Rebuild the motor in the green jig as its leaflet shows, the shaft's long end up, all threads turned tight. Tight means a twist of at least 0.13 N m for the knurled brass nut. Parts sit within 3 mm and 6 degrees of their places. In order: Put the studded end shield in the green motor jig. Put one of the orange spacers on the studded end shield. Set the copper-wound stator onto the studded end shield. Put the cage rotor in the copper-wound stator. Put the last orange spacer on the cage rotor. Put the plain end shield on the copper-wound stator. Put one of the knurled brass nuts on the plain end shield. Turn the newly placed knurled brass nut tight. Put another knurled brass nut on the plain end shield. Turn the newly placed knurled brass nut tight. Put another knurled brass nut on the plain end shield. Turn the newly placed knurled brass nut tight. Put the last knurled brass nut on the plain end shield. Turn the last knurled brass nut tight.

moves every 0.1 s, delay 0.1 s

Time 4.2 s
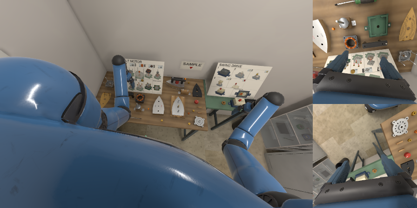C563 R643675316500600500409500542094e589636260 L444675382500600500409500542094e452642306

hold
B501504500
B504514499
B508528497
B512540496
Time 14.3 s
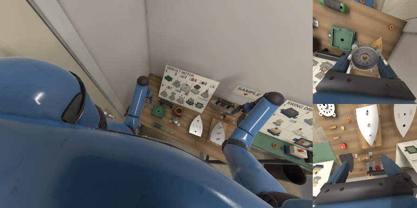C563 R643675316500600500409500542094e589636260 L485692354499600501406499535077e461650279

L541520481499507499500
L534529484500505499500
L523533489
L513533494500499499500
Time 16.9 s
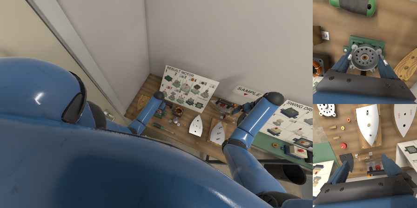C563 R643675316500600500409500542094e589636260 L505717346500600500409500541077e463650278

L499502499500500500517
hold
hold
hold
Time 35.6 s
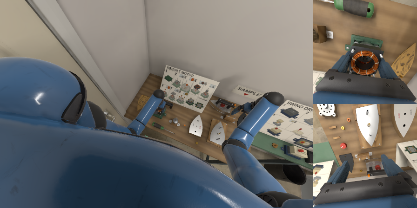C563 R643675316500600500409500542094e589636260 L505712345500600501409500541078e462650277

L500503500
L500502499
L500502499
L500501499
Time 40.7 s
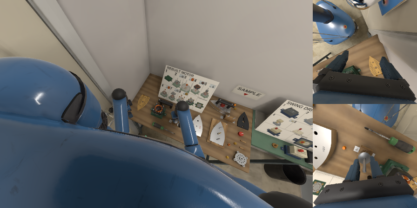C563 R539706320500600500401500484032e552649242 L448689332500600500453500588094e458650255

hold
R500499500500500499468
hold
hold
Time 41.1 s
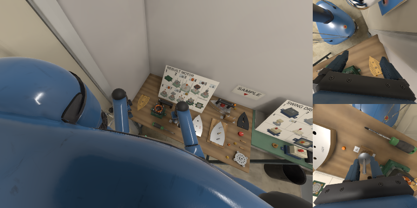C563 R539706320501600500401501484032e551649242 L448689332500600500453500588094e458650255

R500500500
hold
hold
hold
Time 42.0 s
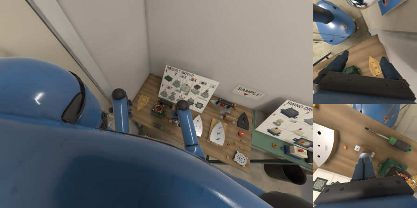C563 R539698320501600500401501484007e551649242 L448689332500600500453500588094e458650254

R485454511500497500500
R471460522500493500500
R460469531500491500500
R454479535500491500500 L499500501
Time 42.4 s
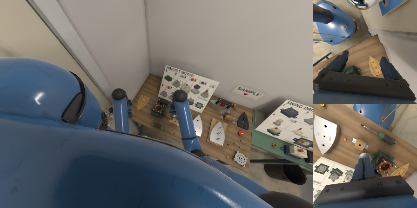C563 R527681329501600500403501475007e546645255 L448689332500600500453500588094e458650255

R452484536500491501500
R454488535501492501500
R464506527501494500500
R475525518501496500500
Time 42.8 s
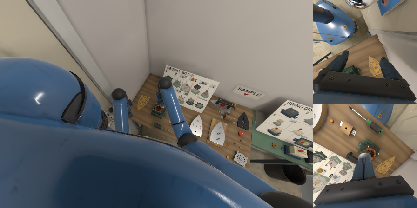C563 R508679343501600500407501464007e536636270 L449689332500600500453500588094e458650254

R488533509
R497531503
R501524500
R501515499
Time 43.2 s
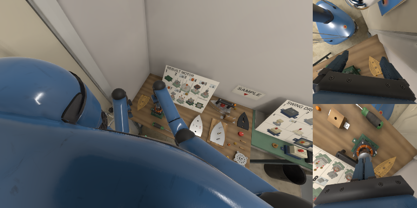C563 R505692346501600500407501462007e535634272 L448689332500600500453500588094e458650255

R501507499
hold
hold
hold
R500499500
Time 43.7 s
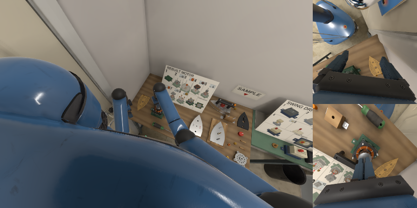C563 R505694346501600500407501462007e535635271 L448689332500600500453500588094e458650255

R500500500
R499501500
R499503500
R500504500
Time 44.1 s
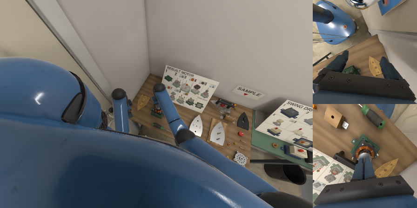C563 R505696346501600500407501462007e535634272 L448689332500600500453500588094e458650255

R500504499
R500503499
R500504500
R500504500
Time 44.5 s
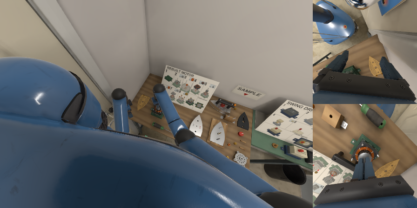C563 R505698346501600500407501462007e535634272 L448689332500600500453500588094e458650255

R500503500
R500503500
R500504500
R500504500
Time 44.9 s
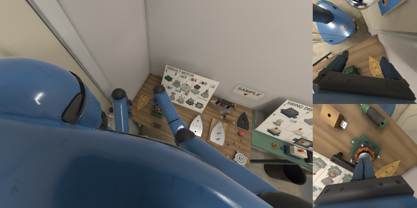C563 R505700346501600500407501462007e535634272 L448689332500600500453500588094e458650255

R500504500500500501500
R500504500
R500504500
R500504500
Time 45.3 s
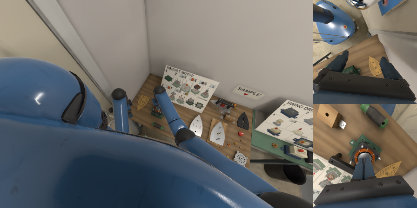C563 R505702346500600500407500462007e535634272 L448689332500600500453500588094e458650255

R500503500
R500503500
R500504500
R500503500
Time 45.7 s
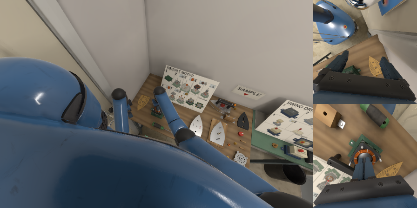C563 R505705346500600500407500462007e535634273 L448689332500600500453500588094e458650255

hold
hold
R500499500
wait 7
R500500500500500500516
hold
hold
hold
hold
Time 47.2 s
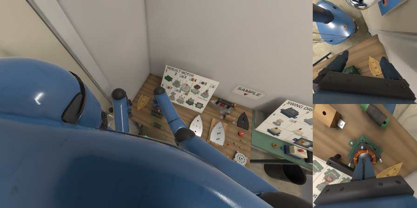C563 R505705346500600500407500462007e535634273 L448689332500600500453500588094e458650255

hold
hold
hold
hold
hold
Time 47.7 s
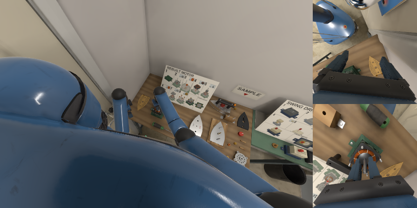C563 R505705346500600500407500462023e535634273 L448689332500600500453500588094e458650255

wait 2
R500490500
R500480500
R499468500
R502460498500501500500
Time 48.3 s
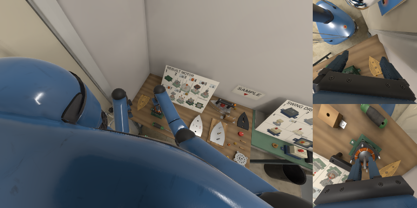C563 R505694346500600500407500463023e535634272 L448689332500600500453500588094e458650255

R516459491500507499500
R532464483500513499512
R545477477500517500500
R552489473499519500500
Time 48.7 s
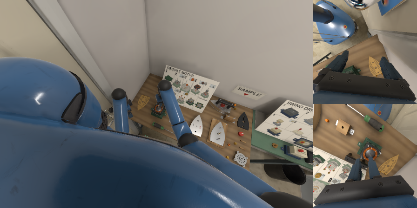C563 R517681339500600501402500479023e541640265 L449689332501600500453500588094e459650255

R554497472499520500500
R555501472499521500500
R554507473499522500500
R554510472500523499500
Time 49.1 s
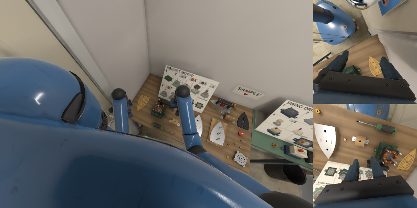C563 R541681327499600500401499510035e551646252 L448689332500600500453500588094e458650255

R554509472500524499500
R554508472499525499500
R555506472499526500500
R555505472500527500500
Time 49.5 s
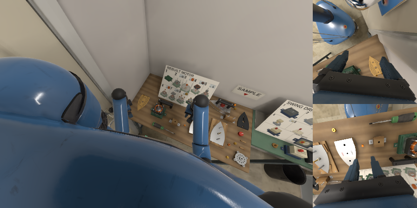C563 R564684315499600500411499546035e556650239 L448689332500600500453500588094e458650255

R555504472500528499500
R555503471499529499500
R554501472499530499500
R554501472500530499500
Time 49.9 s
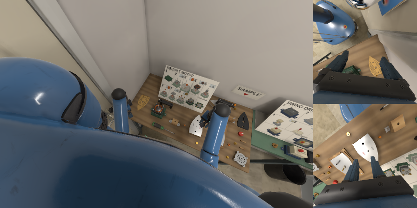C563 R591685301499600500444499583035e559650233 L448689332500600500453500588094e458650255

R555500472500529499500
R556500472499529499500
R556499472499529499500
R555499472500529499500
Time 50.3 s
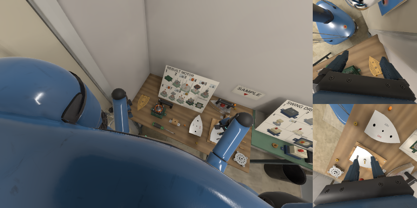C563 R612685291500600500479500598035e563650233 L448689332500600500453500588094e458650255

R554500472500528499500
R552505473499526499500
R543523477499523500500
R532541483500519500500
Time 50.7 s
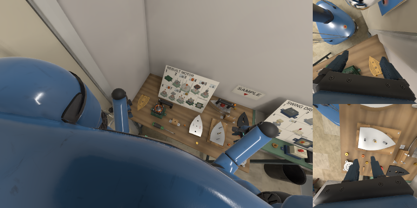C563 R633690279499600500518500598035e570649234 L448689332500600500453500588094e458650255

R520546489500514499500
R511542494500510499500
R505532497500506499500
R502522499500504499500
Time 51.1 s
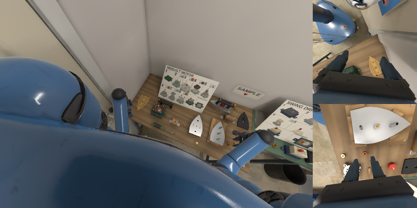C563 R639707276499600500533500594035e572649234 L448689332500600500453500588094e458650255

R501511499
hold
hold
hold
R500507500499500500500
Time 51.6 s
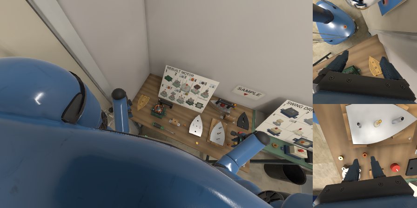C563 R640710276500600500535500594035e572649234 L448689332500600500453500588094e458650255

R500514500
R500519499
R500522499
R500521500
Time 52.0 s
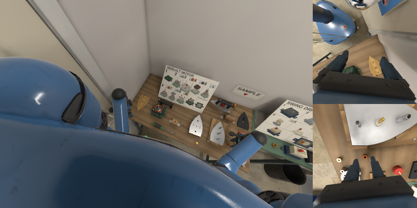C563 R640717276500600499535501594035e573648234 L448689332500600500453500588094e458650255

R501517500
R500511500
R500505500
R500502500
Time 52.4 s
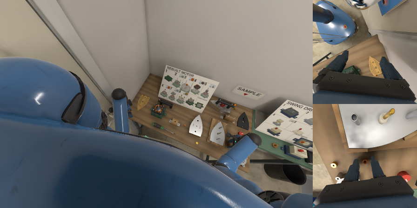C563 R640723276500600499535501594035e573648235 L448689332500600500453500588094e458650255

hold
hold
R500500500500500500471
hold
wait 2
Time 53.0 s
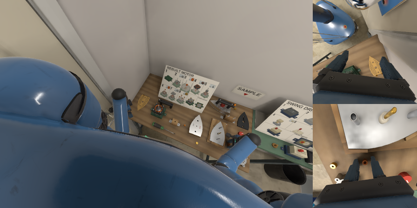C563 R640724276500600499535500594034e574648235 L448689332500600500453500588094e458650255

hold
hold
hold
hold
R500490500
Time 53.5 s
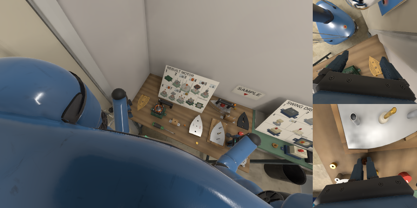C563 R640724276500600499535500594015e574648235 L448689332500600500453500588094e458650255

R500478500
R499467500
R498458500501499500500
R491451504501493500500
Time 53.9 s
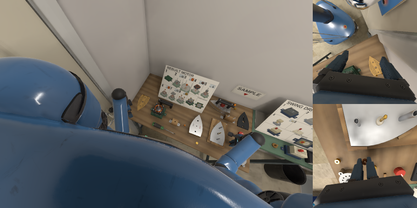C563 R640713276501600500535500594015e571649234 L448689332500600500453500588094e458650255

R480450510500486501500
R466459517499480501500
R455471523499476501500
R448483526500474501500
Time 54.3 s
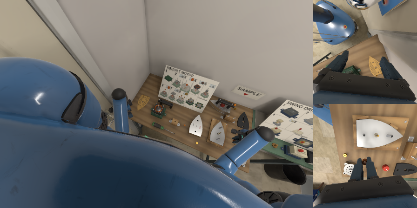C563 R629693282501600500512500599015e566650233 L448689332500600500453500588094e458650255

R446490528500472501500
R445495528500471500500
R444498528500470501500
R445499528500469501500
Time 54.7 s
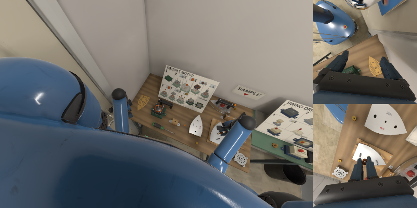C563 R606689294501600500470500595015e560651231 L448689332500600500453500588094e458650255

R445500528500469501500
R444499529500470501500
R444499529500470501500
R444499529500470501500
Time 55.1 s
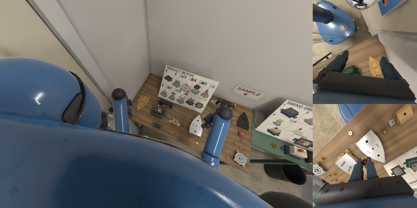C563 R578688308501600500426501568015e557650234 L448689332500600500453500588094e458650255

R445499529500471501500
R444498528501472501500
R444498528501472501500
R444499529500473501500
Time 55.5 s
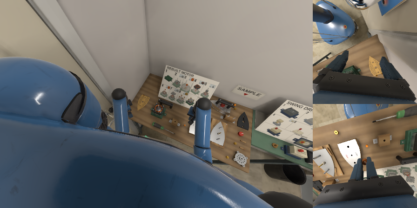C563 R557688318501600500407500536015e554649243 L448689332500600500453500588094e458650255

R444499529500475501500
R444498529500476500500
R444498528500477500500
R444498528500478501500
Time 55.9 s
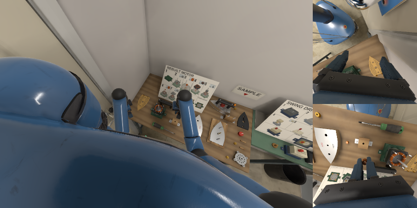C563 R533687331501600500400501499015e547644256 L448689332500600500453500588094e458650255

R445498528500479501500
R451499525501482501500
R460500520501485501500
R473505513500490500500
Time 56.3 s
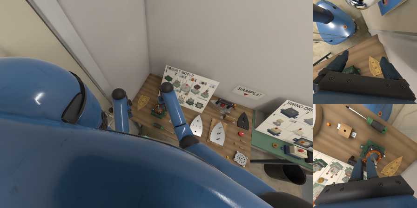C563 R511686342500600500405500470015e537637269 L448689332500600500453500588094e458650255

R485509507500494500500
R494507503
hold
hold
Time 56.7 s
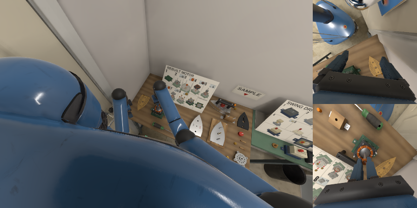C563 R505689345500600500407500462015e535635271 L448689332500600500453500588094e458650255

hold
hold
R500501501
R499502501
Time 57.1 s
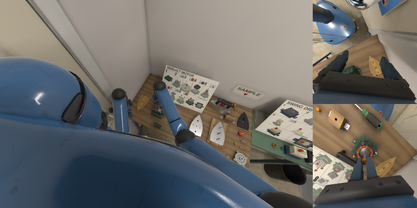C563 R505689345500600500407500462015e535635271 L448689332500600500453500588094e458650255

R499503501
R500504500
R500505500
R500505500
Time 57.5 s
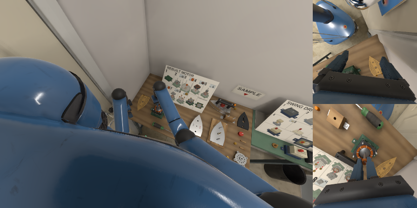C563 R505691346500600500407500462015e535634272 L448689332500600500453500588094e458650255

R500505500
R500505500
R500505500
R500505500
